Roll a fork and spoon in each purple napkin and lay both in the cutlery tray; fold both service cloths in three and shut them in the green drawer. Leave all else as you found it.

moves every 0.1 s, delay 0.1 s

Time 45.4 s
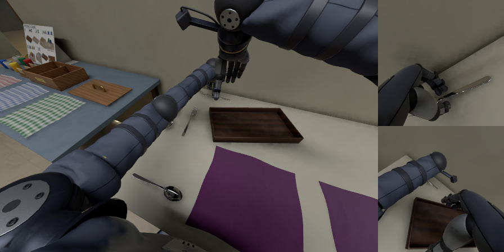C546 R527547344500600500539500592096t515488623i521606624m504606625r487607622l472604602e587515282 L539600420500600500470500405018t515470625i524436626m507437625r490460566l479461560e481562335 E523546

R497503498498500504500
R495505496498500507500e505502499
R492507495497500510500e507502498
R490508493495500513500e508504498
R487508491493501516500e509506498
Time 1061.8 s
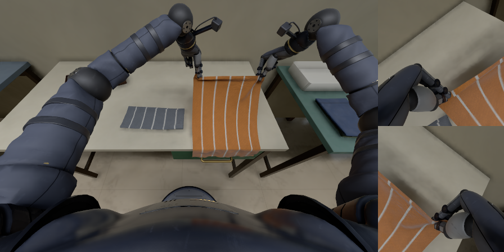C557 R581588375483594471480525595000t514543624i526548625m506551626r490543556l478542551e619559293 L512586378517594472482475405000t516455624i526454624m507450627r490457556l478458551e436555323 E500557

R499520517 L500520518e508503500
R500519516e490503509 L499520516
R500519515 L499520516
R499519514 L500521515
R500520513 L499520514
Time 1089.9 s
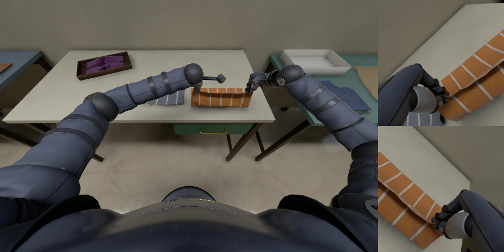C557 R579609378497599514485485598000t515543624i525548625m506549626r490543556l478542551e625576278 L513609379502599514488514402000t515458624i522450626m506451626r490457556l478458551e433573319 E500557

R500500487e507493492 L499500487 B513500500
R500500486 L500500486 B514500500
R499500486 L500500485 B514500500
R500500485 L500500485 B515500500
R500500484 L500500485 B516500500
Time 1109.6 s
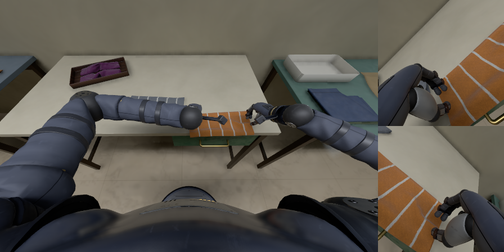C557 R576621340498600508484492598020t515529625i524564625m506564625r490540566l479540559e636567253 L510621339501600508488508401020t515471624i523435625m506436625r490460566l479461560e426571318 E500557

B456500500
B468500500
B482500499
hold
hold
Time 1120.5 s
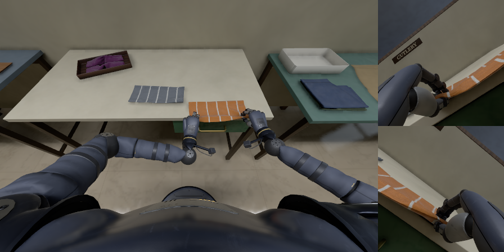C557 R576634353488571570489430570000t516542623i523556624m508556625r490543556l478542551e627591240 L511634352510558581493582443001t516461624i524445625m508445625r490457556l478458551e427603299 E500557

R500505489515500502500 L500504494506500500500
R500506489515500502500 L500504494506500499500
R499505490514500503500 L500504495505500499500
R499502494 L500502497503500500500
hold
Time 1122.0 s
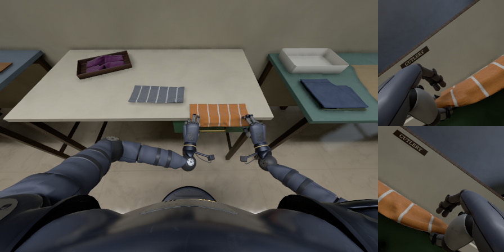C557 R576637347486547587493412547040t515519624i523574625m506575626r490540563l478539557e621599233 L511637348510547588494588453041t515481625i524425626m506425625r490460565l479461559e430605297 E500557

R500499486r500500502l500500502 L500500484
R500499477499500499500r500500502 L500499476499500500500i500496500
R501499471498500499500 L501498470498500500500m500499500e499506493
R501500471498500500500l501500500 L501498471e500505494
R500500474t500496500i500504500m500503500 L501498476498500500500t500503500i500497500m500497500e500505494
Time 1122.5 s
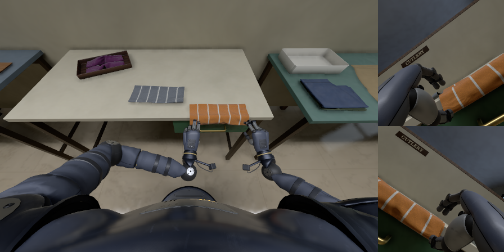C557 R576637336486549586492413549049t515515624i523579625m506579626r490540566l478539560e624595228 L511637337511549586494587451050t515485625i524421626m507421625r490460566l478461559e429608295 E500557

R498501480499501500500t500490500i500510500m500510500 L500496484495500501500e497502497
R496502485498502499500 L498492490493500501500e494498500
R493504487498503500500i500506500 L495487493492500501500e491495502
R491506488498503500500 L494483494492500501500e490494503
R488508489498502499500 L493479494492500501500
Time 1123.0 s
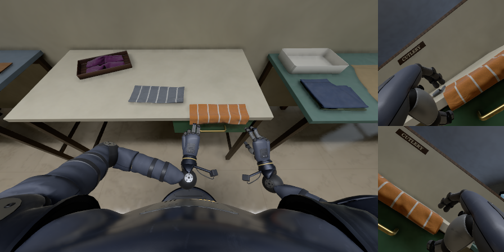C557 R574639326489552585494415552068t514505624i523589626m506589626r490540566l479539559e625591222 L509633329510559580493581441055t515488625i524418626m507418625r490460566l478461559e426608293 E500557

R485509490499502500500 L491476496492500501500e487497499
R483511493499503500500 L490473498492500501500e485499495
R483510495498503500500 L490473499492500501500e488496498
R489506497 L494483499e494496502
L498495500499500500500
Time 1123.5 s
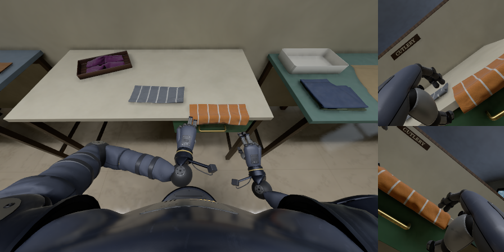C557 R566644322494555584496416554069t515505624i523589626m506589626r490540566l479539559e618598217 L505619327509571570491571430055t515488625i524418626m507418625r490460566l478461559e420606293 E500557

hold
hold
R500500500
hold
hold
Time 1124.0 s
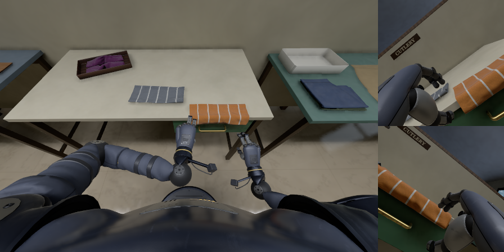C557 R566644322494555583496416555069t515505624i523589626m506589626r490540566l479539559e617599217 L505619327509571570491571430055t515488625i524418626m507418625r490460566l478461559e419605294 E500557

hold
Rt502500500i500501500
Rt523512501i501510498m500506500r500500502
Rt548537492i502527492m500524499r499503524l500499509
Rt553561474i502542481m499547490r495536552l495511533
Rt528574457i502538477m498551479r493589538l484549542
Rt494564458i501523483m498535479r494594507l477578517
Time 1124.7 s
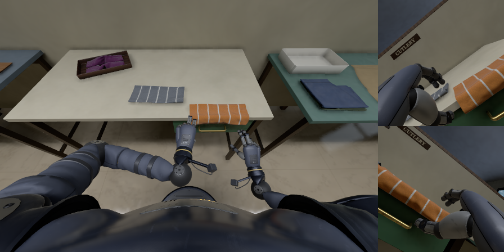C557 R566644322493555583496416555063t563539617i525617617m506616625r489545596l480539573e617599217 L505619327509571570491571430055t515488625i524418626m507418625r490460566l478461559e419605293 E500557

Rt483538474i501511490m499516487r497564479l484566493
Rt488516489m500504497r500517489l495534483
Rt494505498i499491506m500494505r500501499l502511491
Rt501499502i498466514m500473514r501485509l503499501
Rt502496504i497450508m500450512r503464511l505479510
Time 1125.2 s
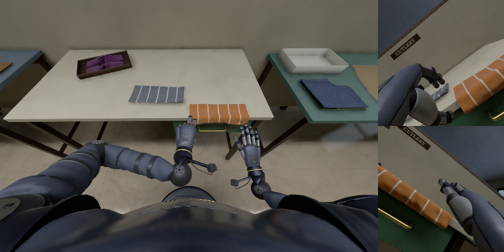C557 R566644322493555584496416554027t559602575i526639601m504650606r483638604l459620588e617599217 L505619327509571570491571430055t515488625i524418626m507418625r490460566l478461559e419605294 E500557

Rt505494504i498458499m500449501r503455504l507460509
Rt504496502i499474492m500463493r503459494l506460499
Rt502497503r501478493l504473493
Rt501498501m500494497l502488494
Rr500497498l501495498
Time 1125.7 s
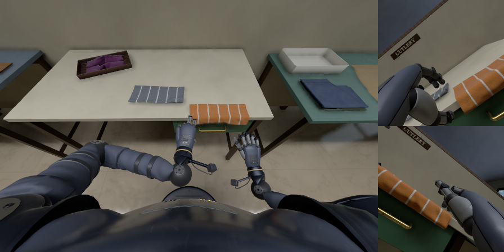C557 R566644322493555583496416555000t563597580i523582605m505586612r487582608l467573593e617599217 L505619327509571570491571430055t515488625i524418626m507418625r490460566l478461559e419605294 E500557

Rr500498498 L502499504498500500500t500493500i500506500m500506500
L508498517494502501500t500487500i500512500m500512500
L514496529491503502500t500488500i500512500m500512500
L517496533489504502500t500489500i500512500m500512500e508485518
L518497532489504501500t501496499i500503499m500502499e509484519
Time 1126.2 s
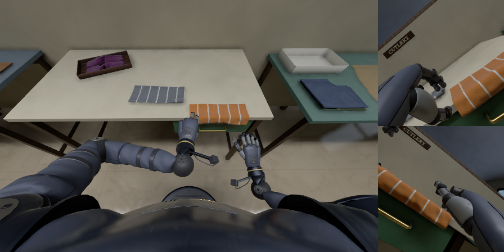C557 R566644322494555584496416554000t564595580i523581605m505584611r487578606l468568591e617599217 L508618334509576564489565425034t515478625i524429626m507428625r490460566l478461559e421603297 E500557

L519497530489504501500t500500499i500502500m500501500
L519498528489504502500t500498500i500502500m500502500
L520498526489504502500t501487497i499508498m499508498r500500498l501500499
L522499525489504502500t500497500i500505500m500504500r500500501l501500500
L525501525489504502500t500498501i500504501m500504501r500500501e523486515
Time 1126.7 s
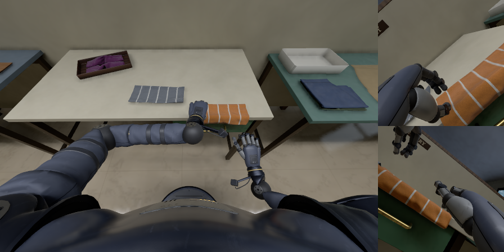C557 R566644322494555584496416555000t564595580i523581605m505584611r487578606l468568591e617599217 L519618350510589545480546414019t515470624i524436625m506435625r490460565l479461559e428596305 E500557

L529504524489504503500i500502501m500503501l500500501e528485514
L533508524490504503500t500498501i500505500m500505500e533487512
L534511523490504503500t500495500m500505500
L533513521490504503500t500497500i500501500m500501500
L529514518490504503500t501488497i499506498m500505498r500500498l500500499e534483507
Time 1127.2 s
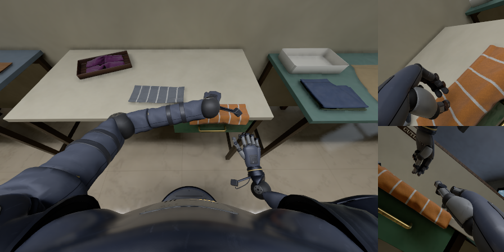C557 R566644322494555583496416555000t564595580i523581605m505584611r487578606l468568591e617599217 L536621362507597525472526408008t515466625i524443626m506442625r490460566l479461560e445589312 E500557

L521514514489504503500t500498500i500501500m500501500r500500499l500501500e526477509
L513512510491504503500t500492497i499504498m500504498r500500499l500500499e519480507
L505511505t499503501i500498501m500499501r500500501l500500501e509490503
L500511501499500500500e502497501
L499512500
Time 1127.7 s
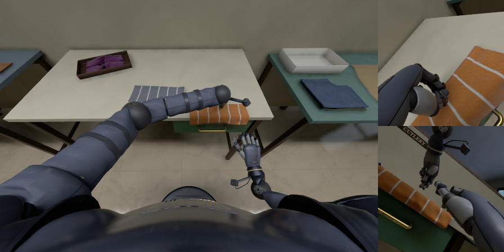C557 R566644322493555583496416555000t564595580i523581605m505584611r487578606l468568591e617599217 L546629368503600508464509407000t515458623i523446624m506446624r490460565l478461559e459580315 E500557

L499511501
L500508501
L500505501
hold
L499501502
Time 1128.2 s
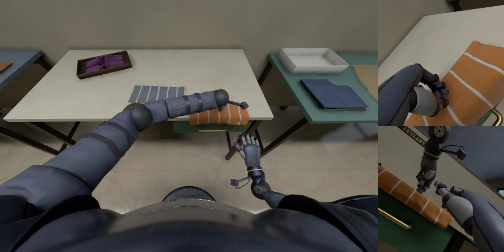C557 R566644322493555583496416555000t564595580i523581605m505584611r487578606l468568591e617599217 L546634369503600508465508407002t515462624i523444626m506444625r490460566l478461560e459581315 E500557

L499500504
L500500505
L500500505
L500500506
L499500507
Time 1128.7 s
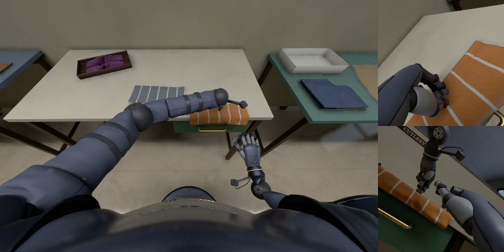C557 R566644322493555583496416555000t564595580i523581605m505584611r487578606l468568591e617599217 L546634371503600508465508407003t515462624i523444626m506444625r490460566l478461560e460581315 E500557

L500500507
L500500508
L500500508
L499500505
hold
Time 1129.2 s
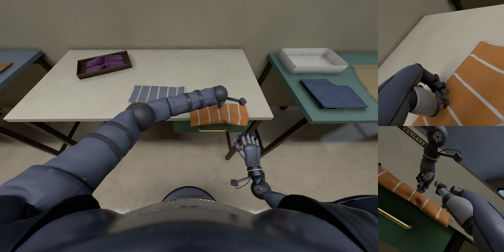C557 R566644322493555584496416555000t564595580i523581605m505584611r487578606l468568591e617599217 L546634375503600508465508407003t515462624i523444626m506444625r490460566l478461560e462580315 E500557

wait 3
Lt501500500
hold
hold
Rt502499501i500500502
Rt511483511i500505511m500502503r500496499
Rt508453530i500515518m501509508r501483493l502492497
Rt483424541i501526514m501514512r502468478l505480490
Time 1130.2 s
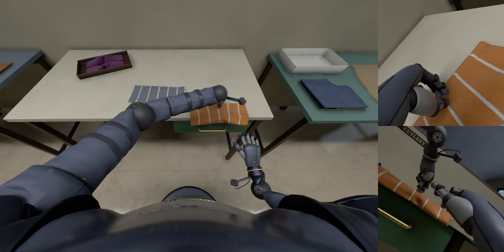C557 R566644322493555583496416555000t571586587i523585613m505586613r487576605l468568591e617599217 L546634375503600508465508407003t516462624i523444626m506444625r490460566l478461560e462580315 E500557

Rt446417532i500518507m501514509r503469468l508474480 Lt499500500
Rt446438513i500506501m501512505r502482473l507480473
Rt468467500i500499501l507491482
Rt489486496r500499494
Rt494495498r500499495l502500496
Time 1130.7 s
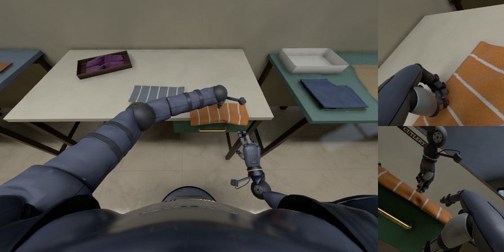C557 R566644322493555584496416554096t521491624i524605625m506605625r490541570l478539563e617599217 L546634375503600508465508407003t515463624i523444626m506444625r490460566l478461560e462580315 E500557

Rl501500497 Lt500499500
R496502502t497511501i500490501m500491500
R489506507501501500500t499516501i500485501m500487500
R484508511501502500500t499513501i500487500m500487500
R482509512t500507501i500489500m500487501
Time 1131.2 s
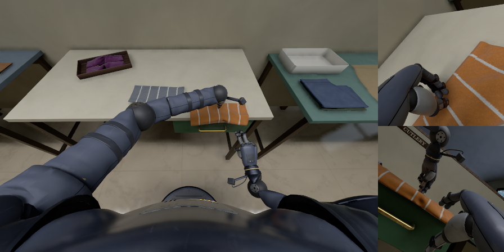C557 R563646324494554584497416554080t515499624i524593625m506595625r490540566l478539560e615602218 L546634375503600508465508407003t515462625i523444626m506444625r490460566l478461560e462580315 E500557

R482509512501501500500i500488500m500488500
R483509511501502500500t500502498i500488500m500488500
R483509511501502500500t500508499i500495500m500493500
R482508512t500511500i500495500m500495500
R482509512501501500500t500511500m500496500
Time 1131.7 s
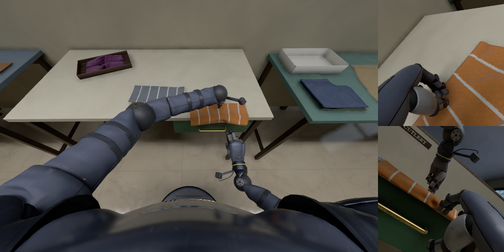C557 R553651331497552585499415552054t515509624i524578625m506579625r490540566l478539560e604612221 L546634375503600508465508407003t515462625i523444626m506444625r490460566l478461560e462580315 E500557

R483509511t500505500i500495500m500496500l501500499e478515507
R483509511501501500500t500501500i500499500m500498500l501500500e478514507
R482509511501502500500t500504500i500498500m500498500e480512510
R482509512t501514498i499494499m500494498r500500498l500500498e481511512
R483509512500501500500t500502500i500501500m500501500r500500501l500501500
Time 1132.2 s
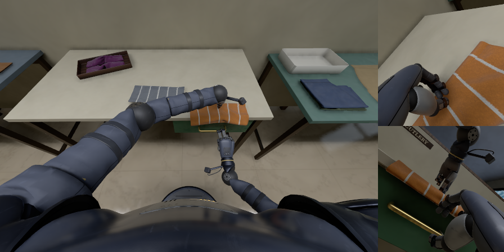C557 R543656337499551586500414551040t515518624i524574625m506574625r490540566l479539560e593620227 L546634375503600508465509407003t515462625i523444626m506444625r490460566l478461560e462580315 E500557

R486507509501501500500r500500501l500500501
R493503504l500500501 Lt500501500
hold
hold
hold
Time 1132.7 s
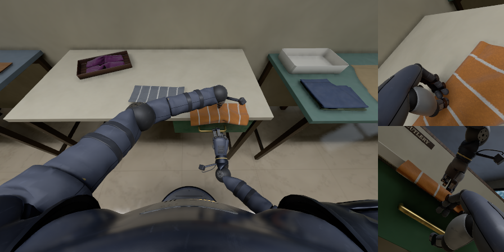C557 R539658341500550587500413550041t515519624i524575625m506575625r490540566l478539560e587624231 L546634375503600508465508407003t515463624i523444626m506444625r490460566l478461560e462580315 E500557

R500504507t500505500i500497500m500497500
R500509514t500506500i500495500m500495500
R500509517i500495500m500495500 Lt500499500
R500508515t500504500i500498500m500499500
R500508513t501511498i499495499m500495499r500500498l501500498
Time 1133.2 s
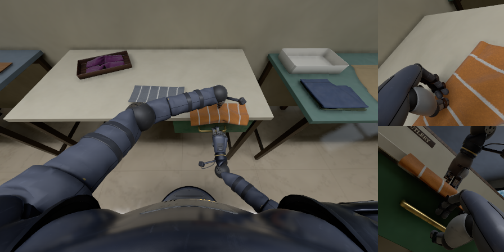C557 R539661346500550587500413550031t515524624i524570625m506571625r490540566l478539560e585625235 L546634375503600508465508407003t515462625i523444626m506444625r490460566l478461560e462580315 E500557

R500506510t500499500i500499500m500499500r501500500l501500500
R499504507 L500500500
R499503504r500500501l500500501
R500501502t500498500i500501500
hold
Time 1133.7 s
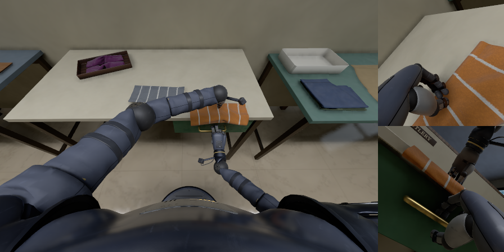C557 R539664351500550587500413550029t515524624i524569625m506569625r490540566l479539560e583625240 L546634375503600508465508407003t515462625i523444626m506444625r490460566l478461560e462580315 E500557

Rt500505500i500496500m500496500
Rm500495500
Rt500505500i500495500m500495500 Lt500500499
Rt500504500i500495500m500495500
Rt500504500i500495500m500496500
Rt500502499i500498499m500499499
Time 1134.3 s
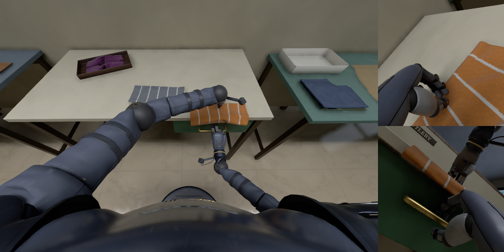C557 R539664351500550587500413550018t515530624i524563625m506563625r490540566l479539560e583625240 L546634375503600508465508407003t515462624i523444626m506444625r490460566l478461560e462580315 E500557

Rt501513496i499494498m500494498r500500498l500500498 Lt500500501
Rt500503499i500498499m500498499r500500499l501500500
Rt501510497i499495499m500495498r500500498l500500498
Rt501511496i499494498m500495498r500500497l501500497
hold
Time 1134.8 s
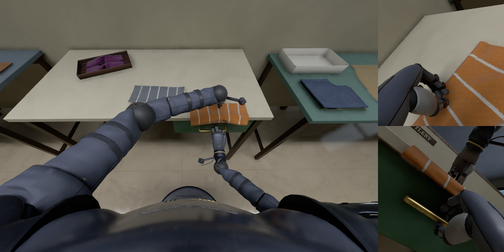C557 R539664351500550587500413550004t516539622i523557624m506558623r490540565l479539559e583625240 L546634375503600508465508407003t515462625i523444626m506444625r490460566l478461560e462580315 E500557

Rt500508498i499496499r500500497l501501498
R500499500t500505499m500498500r500500497l500500498
Rt500502499i500498500m500499500l500500498
Rt499500500i501499500r500500497l500500498
Rt499499501i501500501m500501501r500501498l500501498
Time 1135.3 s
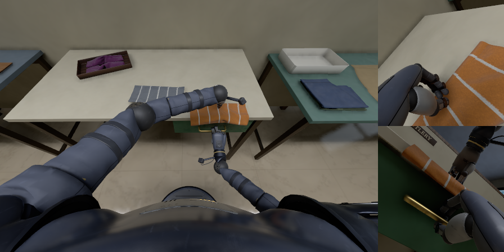C557 R539664351500550587500413550000t516541622i523555624m506555623r490540560l479540554e583625241 L546634375503600508465508407003t515462625i523444626m506444625r490460566l478461560e462580315 E500557

Rt500502500i500499500m500500501l500501499
Rt501513495i499494498m499495498r499502500l500501500 Lt500501499
Rt503524488i497488495m499489494
Rt504526486i497487494m499488493r500501499l500501499
Rt503525487i497486493r500501498
Rt503523488i498486494m500491496 Li500501500
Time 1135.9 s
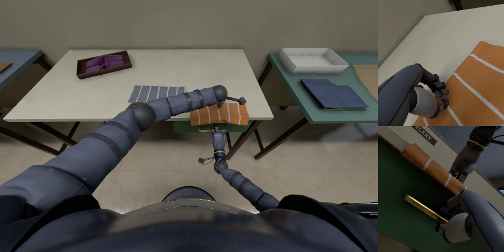C557 R539665351500550586500414550000t516544621i522554624m505552622r490542558l478541553e583625240 L546634375503600508465508407003t515463624i523444626m506444625r490460566l478461560e462580314 E500557

Rm500492496l500500499 Lt500496499i500503499m500502499r500500499l501500499
Rt503524488i498486494 Lt501492498i499505498m500505498r500500497l501500497
Rm499492496r500501499 Lt501490497i499505498m500505498
Lr500500497l501500497
Rt503525487i496485493m500492496 Lt499505502i501496501m500496502r500500502l500500502
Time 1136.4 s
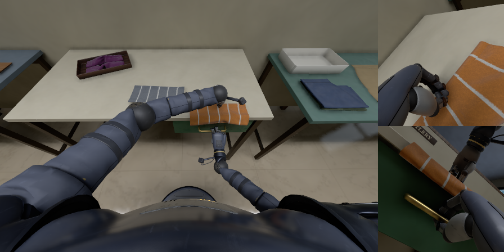C557 R539665351500550586500414550000t516545621i524553624m505550622r490543556l478542551e583625241 L546634375503600508465508407000t516457622i523448624m506448624r490460563l479461557e462580314 E500557

Lr500500502l500500502
Lm500497501
Lr500500501l500500501
Lt500502501r500500501
hold
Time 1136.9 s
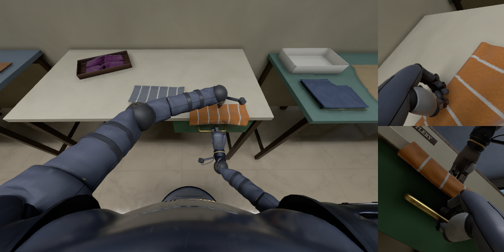C557 R539665351500550586500414550000t515545621i522553624m504550622r490543556l478542551e583625241 L546634375503600508465508407002t515461624i524444625m506444625r490460565l479461559e462580314 E500557

R500496496
R500496492 Lt501502500
R500496487t503524487i498483492
R500496482t504525486i498484493m501489493
R500496478 Lt500502501
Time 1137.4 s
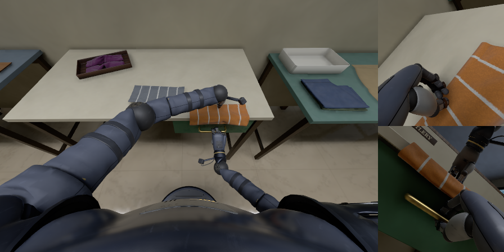C557 R539665349500550586500414550000t515545621i520554624m504551623r490543556l478542551e583625239 L546634375503600508465508407003t515462624i524444625m506444625r490460566l479461560e462580314 E500557

R500496478
R500496479m503490494
R500496479
R500496478
R500496478
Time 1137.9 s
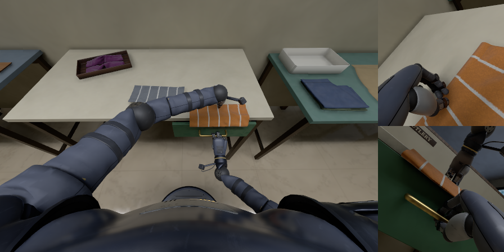C557 R539665342500550586500414550000t515546621i522554625m502550623r490543556l478542551e585624234 L546634375503600508465508407003t515462625i524444625m506444625r490460566l479461560e462580314 E500557

R500496479 Lt500502500
R500496479
R500496479
R499496478e502497483
R499496479
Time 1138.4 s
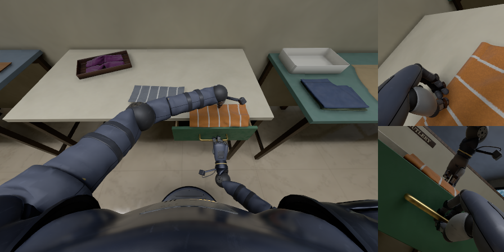C557 R539665335500550586500414550000t515546621i522554625m502550623r490543556l478542551e587623229 L546634375503600508465508407003t515462624i524444625m506444625r490460566l479461560e462580314 E500557

R500496484
hold
hold
hold
hold
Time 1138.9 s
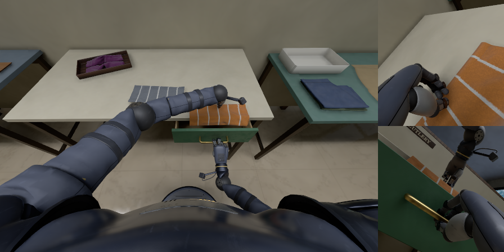C557 R539665332500550586500414550000t515546621i522554625m502550623r490543556l478542551e587623227 L546634375503600508465508407003t515462624i524444625m506444625r490460566l479461560e462580314 E500557

hold
hold
hold
hold
hold
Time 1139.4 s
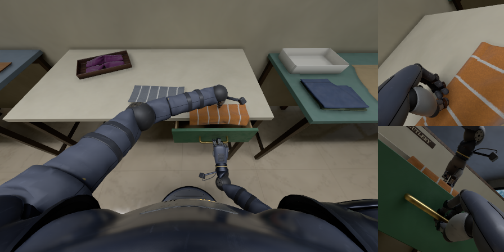C557 R539665332500550586500414550000t515546621i522554625m502550623r490543556l478542551e587623227 L546634375503600508465508407003t515462624i524444625m506444625r490460566l479461560e462580314 E500557

hold
Lt500502501
hold
hold
hold
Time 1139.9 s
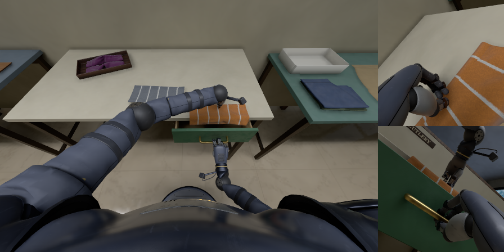C557 R539665332500550586500414550000t515546621i522554625m502550623r490543556l478542551e587623227 L546634375503600508465508407003t515462624i524444625m506444625r490460566l479461560e462580314 E500557

hold
hold
hold
L500492498e498491504
L500484498e495483507
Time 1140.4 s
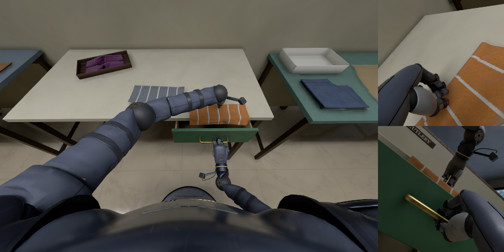C557 R539665332500550586500414550000t515546621i522554625m502550623r490543556l478542551e587623227 L546634375503600507465508407003t515462625i524444625m506444625r490460566l479461560e462580314 E500557

L500481498t500501500e497484507
L499482498t500499499
L496483497501498500500
L490483496502496500500
L482484495502495499500t500499500
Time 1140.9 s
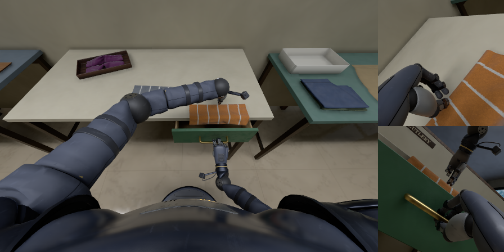C557 R539665332500550586500414550000t515546621i522554625m502550623r490543556l478542551e587623227 L544625375503600509467509406004t515463624i524444625m506444625r490460566l479461560e460573317 E500557

L474485494502494499500
L466485493501494500500
L460486492501494500500e461496502
L454487491502495500500e456496500
L453489490502495500500e456503495
